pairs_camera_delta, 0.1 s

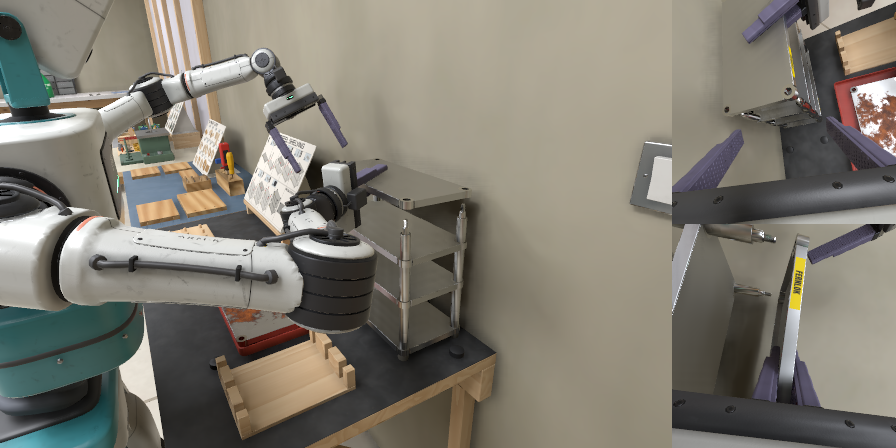R 95 -107 864, 60 -39 70, -11 -90 -41, 14. L -39 -172 1002, 51 86 5, -82 51 -28, 128. Base. Camera 582, -5 -92 -38

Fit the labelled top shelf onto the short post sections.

R: position x=+0 y=+7 z=+4 rotation rx=+1.1 ry=+0.7 rz=-2.0 grip=-14 | L: position x=-1 y=-1 z=-1 rotation rx=+0.0 ry=+0.1 rz=-0.1 | base forward=+0 left=+0 turn_left=+0.0
